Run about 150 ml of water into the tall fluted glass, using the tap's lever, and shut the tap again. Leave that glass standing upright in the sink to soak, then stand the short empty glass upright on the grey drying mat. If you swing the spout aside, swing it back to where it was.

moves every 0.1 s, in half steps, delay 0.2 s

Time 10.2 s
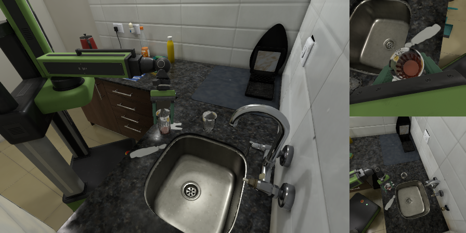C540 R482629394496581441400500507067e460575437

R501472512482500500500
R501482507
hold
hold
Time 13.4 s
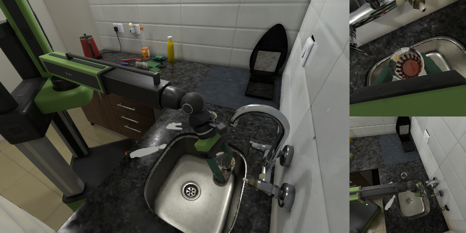C540 R539631328542583463434500425067e490575367

R499502502
R499510502e497512501
R500524500e497526501
R500540500e500540500
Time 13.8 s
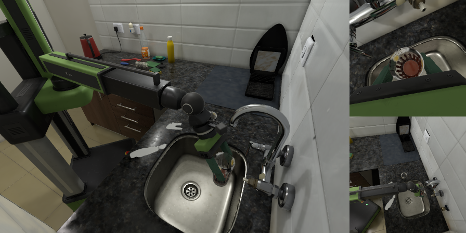C540 R539631328542583463434500425067e490575367

R500554500e502550496
R500564500e504554495
R500568500e507556494
R500564500e504556495
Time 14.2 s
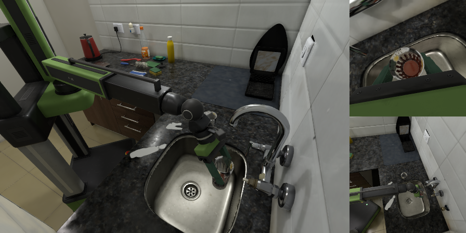C540 R539638328542583463434500425067e490581367

R499564502e501556498
R499562502e500556500
R499564502e501556498
R500560500e500556500
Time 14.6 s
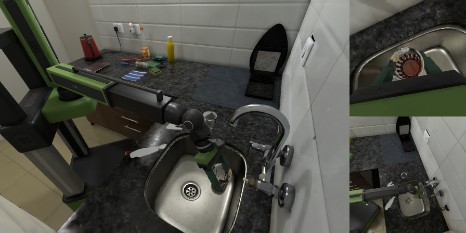C540 R539647328541584463434500425067e491591366

R500560500e500556500
R500562500e501556498
R499564502e501556498
R499562502e501556498
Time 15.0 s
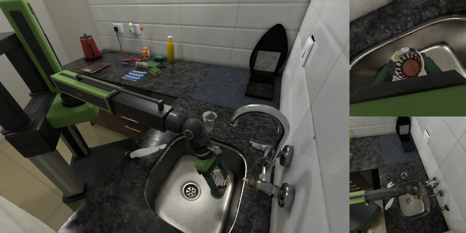C540 R539658328541583463434500425067e491601367

R500560500e500556500
R500552500e494556504
R500540500e494546504
Re496526503
